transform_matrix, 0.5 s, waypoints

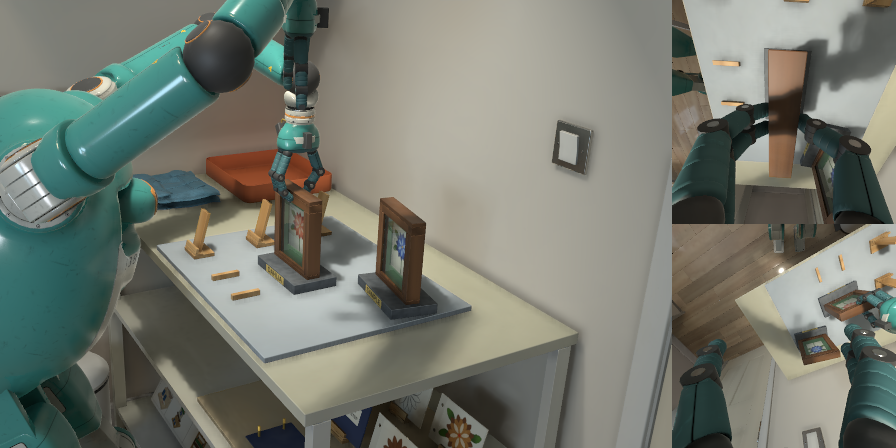R 433 -71 1263, 0 0 -100, 0 100 0, 126, tips 0 -75 146, 12 74 147, -12 74 147. L 457 192 995, -2 -2 -100, 92 40 -3, 24, tips 0 20 145, 12 -20 146, -12 -21 146. Base. Camera 323 -1408 1547, 13 92 -36, 99 -12 4
right matrix: -1.000 0.001 0.003 0.433 0.001 1.000 0.001 -0.071 -0.003 0.001 -1.000 1.263; gripper: 0.126; thumb: 0.000 -0.075 0.146; index: 0.012 0.074 0.147; middle: -0.012 0.074 0.147
left matrix: -0.402 0.916 -0.020 0.457 0.916 0.401 -0.023 0.192 -0.013 -0.027 -1.000 0.995; gripper: 0.024; thumb: 0.000 0.020 0.145; index: 0.012 -0.020 0.146; middle: -0.012 -0.021 0.146
base: 0.000 0.000 0.000

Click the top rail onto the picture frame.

right matrix: -1.000 0.001 0.003 0.434 0.001 1.000 0.001 -0.071 -0.003 0.001 -1.000 1.263
left matrix: -0.401 0.916 -0.024 0.458 0.916 0.401 -0.021 0.192 -0.009 -0.030 -0.999 0.998; gripper: 0.009; thumb: 0.000 0.009 0.141; index: 0.012 -0.011 0.143; middle: -0.012 -0.011 0.143
